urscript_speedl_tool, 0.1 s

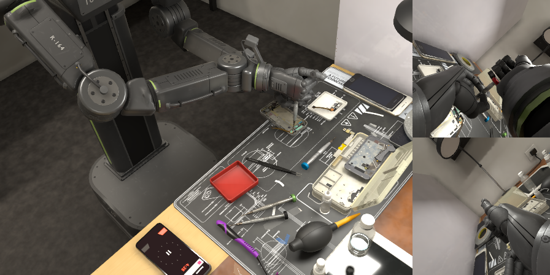R 188 600 689, 94 1 34, 34 2 -94, 0, tips 45 84 65, 19 39 47, 4 37 44, -10 35 39, -24 37 53. L 132 677 665, 10 0 -99, -99 -1 -10, 1, tips 15 -28 90, 16 -47 93, 5 -37 53, -9 -35 47, -18 -35 43. Base. Camera 763, -8 75 66, 99 11 0

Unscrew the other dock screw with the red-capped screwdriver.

speedl(in_tool([0.000, 0.000, 0.000, 0.00, 0.00, 0.00]), a=5) # right
rq_move(255) # right
set_thumb([0.000, 0.000, 0.000]) # right
set_index([0.000, 0.000, 0.000]) # right
set_middle([0.000, 0.000, 0.000]) # right
set_ring([0.000, 0.000, 0.000]) # right
set_little([0.000, 0.000, 0.000]) # right
speedl(in_tool([0.000, 0.000, 0.000, 0.00, 0.00, 0.00]), a=5) # left
rq_move(241) # left
set_thumb([0.002, 0.021, 0.001]) # left
set_index([0.000, 0.000, 0.000]) # left
set_middle([0.000, 0.000, 0.000]) # left
set_ring([0.000, 0.000, 0.000]) # left
set_little([0.000, 0.000, 0.000]) # left
set_base([0.000, 0.000, 0.00])
